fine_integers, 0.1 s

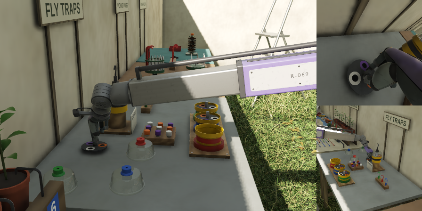R 867 -215 31, 0 1 -100, 38 -92 0, 0, tips 16 42 121, 16 64 123, 6 35 83, -9 30 73, -17 30 63. Base. Camera 598 880 521, 3 -95 -30, -100 -4 0
86724,-21452,3095,-30758,-6136,-49,0,1600,4196,12108,1625,6416,12256,607,3528,8277,-872,2976,7302,-1676,3027,6335,0,0,0

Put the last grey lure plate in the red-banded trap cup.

84589,-19679,5284,-29945,-9317,-24,0,1800,5896,11408,1825,4851,11865,707,3328,7877,-872,2876,6902,-1576,3027,5935,19,10,1
